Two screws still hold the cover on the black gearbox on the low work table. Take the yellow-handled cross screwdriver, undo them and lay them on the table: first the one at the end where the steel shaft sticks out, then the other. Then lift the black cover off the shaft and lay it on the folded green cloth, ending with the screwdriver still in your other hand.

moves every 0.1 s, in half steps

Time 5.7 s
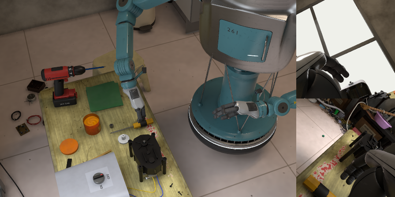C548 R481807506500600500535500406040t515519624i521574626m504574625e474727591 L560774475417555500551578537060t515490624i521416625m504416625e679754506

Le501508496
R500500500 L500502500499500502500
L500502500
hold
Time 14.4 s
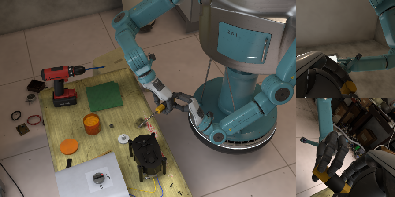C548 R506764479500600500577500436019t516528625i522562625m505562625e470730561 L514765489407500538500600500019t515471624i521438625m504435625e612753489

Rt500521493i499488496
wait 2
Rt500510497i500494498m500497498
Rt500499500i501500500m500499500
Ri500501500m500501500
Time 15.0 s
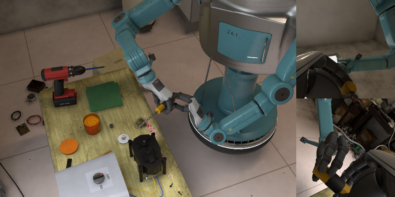C548 R506764479500600500577500436020t516527624i522563625m505562625e470730561 L514765489407500538500600500019t515471624i521438625m504435625e612753489

Rt500499500i500502500m500502500 Lt501482494
Rt500499500i500502500m500502500 Lt501483495i500511496
Rt500498500i500502500m500503500
Rt500492500i500509500m500509500
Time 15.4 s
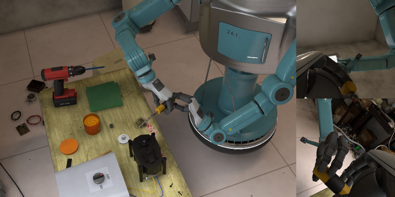C548 R506764479500600500577500436025t516525625i522565626m505565626e470730561 L514765489407500538500600500019t515471624i521438625m504436625e612753489

Rt499488500i500513500m500514500
Rt499484500i500517500m500518500
Rt499490500
Ri499507500
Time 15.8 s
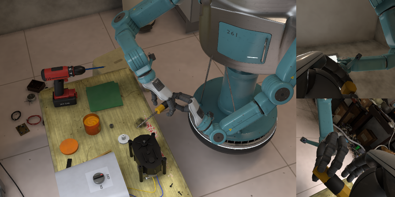C548 R506764479500600500577500436057t515510625i522582626m505582626e470730561 L514765489407500538500600501019t516471624i521439625m504436625e612753489

hold
hold
hold
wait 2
R497484500
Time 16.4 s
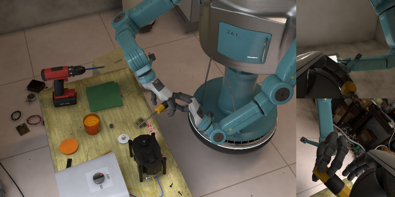C548 R506764479500600500577500436060t515509625i521584626m505585626e470730561 L514765489407500538500600501019t516471624i521439625m504436625e612753489

R493452502
R490428502499500502500
R486422502495498506500
R481436505490496512500 L498492486507498495500
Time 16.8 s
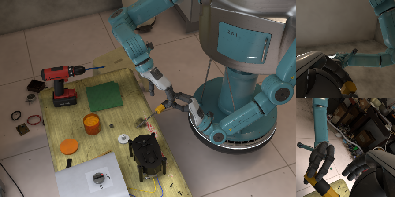C548 R503749480497600497577501437060t515509625i521584626m505585626e468725559 L514765489407500538501600501019t516471624i521439625m504436625e612753489

R475458508482494522500 L496478461519494489500
R474476510479490526500 L497468443528492484500
R474482510476490530500 L496464438531492484500t500481494
R473484511476490530500 L495464437531492484500t501479493i499512496m501508497
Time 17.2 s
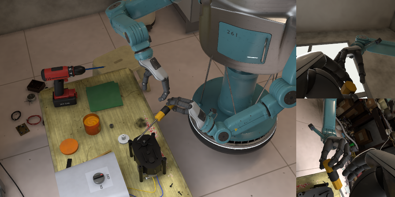C548 R497744481478595480580506441060t515509625i521584626m505585626e465720565 L513758477406503533511597521018t515471624i521439625m504436625e619755487

R473484511476490530500 L493464438531492484500t501476492i499514495
R474484510476490530500 L495464439531490484500t501475491i499515494m501509496
R474486510476490530500 L496464438531490484500m500510496
R479488504476490530500 L492464440531492484500
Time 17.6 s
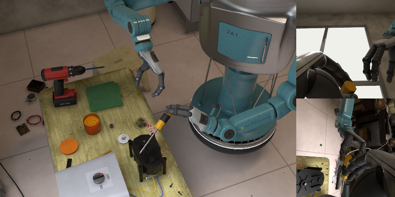C548 R490740483460583461583514445060t515509625i521584626m505585626e463715574 L512751463405508529521587544017t515470624i520439625m504436625e626755483

R489494494476490530500 L488464444531492484500
R501498486475490528500 L482462455529490483500
R508500481475490528500 L476460466529490483500
R508500478476490530500 L470456473531492484500
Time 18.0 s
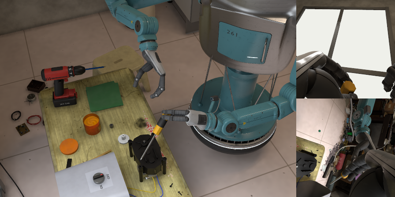C548 R490739479448565444583522448060t515509625i521584626m505585626e463715578 L508743454404514525527572564017t515470624i520439625m504436625e627753480

R508500478476490530500 L466456478531492484500
R508500478476490530500 L465456480529490483500
R508502478476490530500 L465458480529490483500
R507502475475490528500 L465458480531492484500
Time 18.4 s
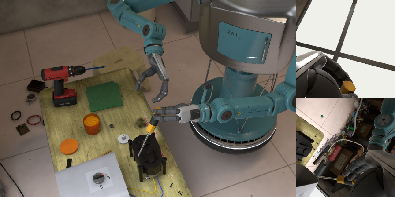C548 R491738473441541431581531449060t515509625i521584626m505585626e466721578 L500734449405520524531552580017t515469624i520439625m504436625e621751479

R506502477476490530500 L465458480532492482500
R506502477476490530500 L468460482531492481500e455478495
R504504475476490530500 L472466487529492483500e458474492
R506502467479492526500 L474478494529490483500e462474493
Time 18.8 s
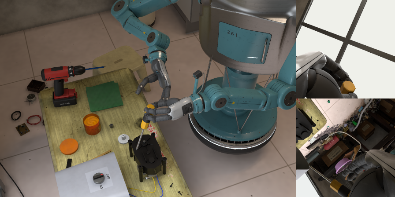C548 R492738467440515421577539449060t515509625i521584626m505585626e469727578 L494727446407527524531528591017t515469624i520439625m504436625e612747478

R508498455481494521500 L476486501531490484500e467476494
R507496447485494516500 L478492505531492484500e469476491
R505496443490496512500 L479494506529492483500e470472489
R505496455494498508500 L487494507523494485500e478474490
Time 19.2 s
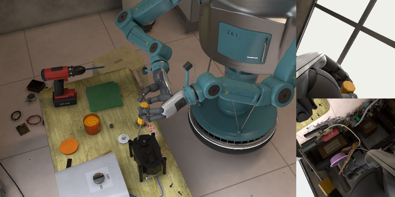C548 R494736456442501419574542448060t515509625i521584626m505585626e473735571 L489725447409532525527503596016t515469624i520439625m504436625e605741476

R504498480497498503500 L495496503511496493500e489486494
R501500496
L500500500500500500500
hold
hold
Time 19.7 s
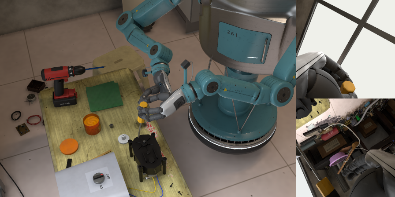C548 R494736454443500418574542448060t515509625i521584626m505585626e474736568 L489725448409533525526500597016t515469624i520439625m504436625e604739475

R486504486503500513500
R471508469506500525500
R466506462504500524500
R468502464503500515500
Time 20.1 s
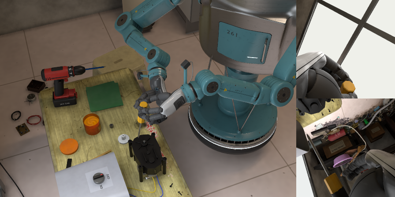C548 R489737449443494418568553449060t515509625i521584626m505585626e473734564 L489725448409533525526500597016t515469624i520439625m504436625e604739475

R469496465502500507500
R471494466
R473492473
R475492477
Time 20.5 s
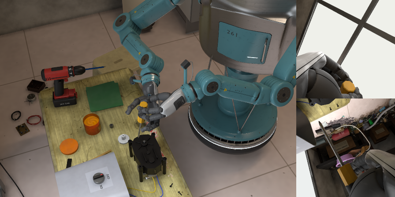C548 R483736442443493418566555449060t515509625i521584626m505585626e472732559 L489725448409533525526500597016t515469624i520439625m504436625e604739475

R475494480
R477492481
R485494490
hold
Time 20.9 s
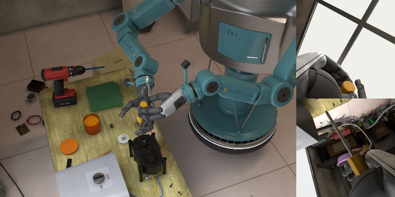C548 R479735438443493418566555449060t515509625i521584626m505585626e470729557 L489725448409533525526500597016t515469624i520439625m504436625e604739475

R500500500
hold
hold
Rt516507501i501510499m500504500
Rt543531493i502529493m499516501
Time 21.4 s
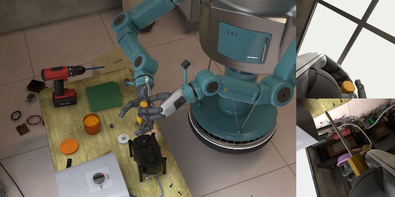C548 R479735438443493418566555449061t518510625i521586626m505585626e470729557 L489725448409533525526500597016t515469624i520439625m504436625e604739475

Rt554555477i504547481m500540496
Rt538571460i504541480m500555484
Rt503569454i504528482m500546480
Rt484546468i502512490
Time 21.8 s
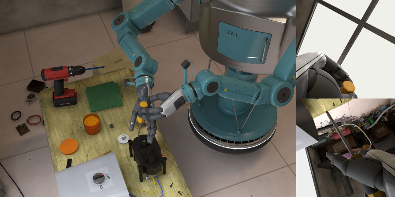C548 R479735438443493418566555449042t575581589i525635606m504640614e470729557 L489725448409533525526500597016t515469624i520439624m504436625e604739475

Rt489520484i501508492m500513489 Lt500477492i500514496m501511496
Rt492507496i500496502m500503497
Rt496503498i499473512m500483510
Rt498500501i498450511m501454515
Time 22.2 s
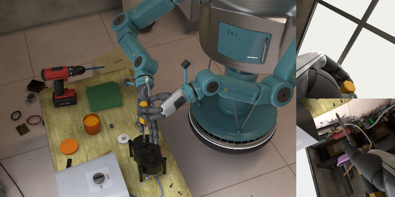C548 R479735438443493418566555449028t568597575i525633605m504646609e470729557 L489725448409533525526500597016t514469624i521440625m504436625e604739475

Rt499498504i498452502m501442505
Rt497499504i499468493m500454495
Rt496501501i500485494m500477492
Rt496502500i500491496m500492496
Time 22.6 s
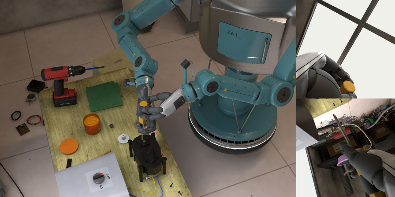C548 R479735438443493418566555449000t568594580i523584606m505586613e470729557 L489725448409533525526500597016t514469624i521441625m504437625e604739475

Rt496503499
Rt496502501i500497499m500491495 Lt502476491i499512495
Rt497501500i500500501m500485492
Ri500501501m500486492
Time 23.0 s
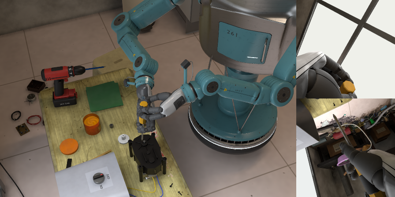C548 R479735438443493418566555449000t567594580i523580604m505577607e470729557 L489725448409533525526500597016t514469624i521441625m504437625e604739475

Rm500487491
Rm500489490
Rm500491489
Rm500492489
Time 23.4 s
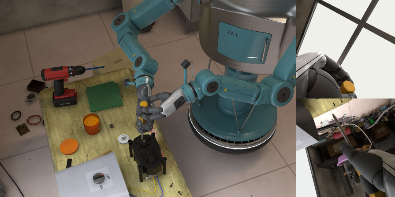C548 R479735438443493418566555449000t566594580i523581605m505561595e470729557 L489725448409533525526500597015t514469624i521441625m504436625e604739475

Rm500494489
Rm500493488
Rm500493488
Ri500494496m500497495
